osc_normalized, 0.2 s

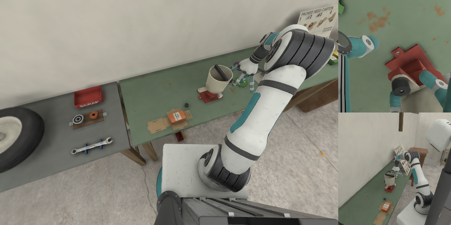R 592 -229 956, -9 24 -97, -33 91 26, 80, tips 0 -45 147, 112 -36 130, 27 36 146, -31 44 148, -112 -36 130. Base. Camera 8 187 1581, 48 1 -88, 2 -100 0

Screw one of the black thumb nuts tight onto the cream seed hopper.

[-0.014, -0.072, -0.002, 0.000, 0.000, 0.000, 0.17, 0.000, 0.000, 0.000, 0.000, 0.000, 0.000, 0.000, 0.000, 0.000, 0.007, -0.018, -0.005, 0.000, 0.000, 0.000, 0.000, 0.000, 0.000]
